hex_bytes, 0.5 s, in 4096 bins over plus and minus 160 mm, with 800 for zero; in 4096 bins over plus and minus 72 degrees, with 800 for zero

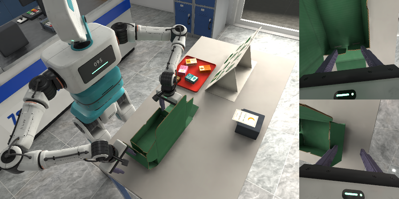R -215 927 424, 18 96 23, -59 29 -75, 85. L 2 951 716, 0 100 0, -77 0 64, 86. Base. Camera 1818, -9 75 65, 99 12 0

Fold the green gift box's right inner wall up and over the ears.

84F4448A3792805800565800800800800800800535800800800
